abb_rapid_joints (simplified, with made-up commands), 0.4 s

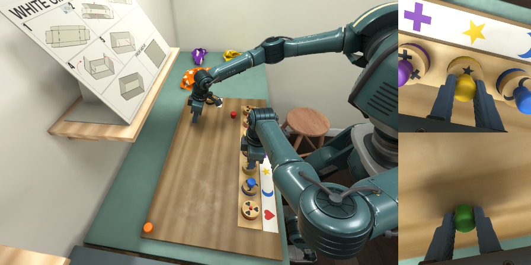R joints 73 17 -83 49 -110 69 -147, 644 -162 40, 22 1 -98, 0 100 1, 25. L joints 83 29 -101 107 -101 78 -100, 400 79 70, 1 0 -100, -1 100 0, 23. Torso joints 427. Base. Camera 482 496 658, 15 -67 -73, -99 -16 -6
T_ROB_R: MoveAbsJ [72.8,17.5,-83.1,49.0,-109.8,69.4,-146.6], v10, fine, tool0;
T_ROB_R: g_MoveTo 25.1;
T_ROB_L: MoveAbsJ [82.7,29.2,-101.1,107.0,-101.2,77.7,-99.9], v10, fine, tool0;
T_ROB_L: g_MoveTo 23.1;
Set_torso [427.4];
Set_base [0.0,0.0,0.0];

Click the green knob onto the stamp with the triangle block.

T_ROB_R: MoveAbsJ [73.9,18.3,-83.0,51.0,-109.6,70.9,-145.6], v20, fine, tool0;
T_ROB_R: g_MoveTo 0.6;
T_ROB_L: MoveAbsJ [82.3,29.3,-101.5,106.8,-101.3,77.3,-100.1], v10, fine, tool0;
T_ROB_L: g_MoveTo 0.7;
Set_torso [426.0];
Set_base [0.1,0.1,0.0];
